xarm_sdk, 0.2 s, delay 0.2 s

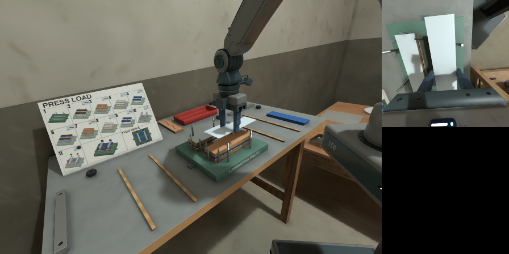R 470 -142 131, -1 1 -100, -68 73 1, 54. Base. Camera 507 437 404, 16 -90 -42, -99 -13 -10
arm.set_servo_cartesian([469.5, -142.1, 131.0, 179.5, 0.0, -136.9])
arm.set_gripper_position(418)
base.move(0.0, 0.0, 0.0)

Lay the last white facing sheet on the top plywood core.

arm.set_servo_cartesian([484.9, -132.8, 113.1, 179.7, -0.1, -136.9])
arm.set_gripper_position(372)
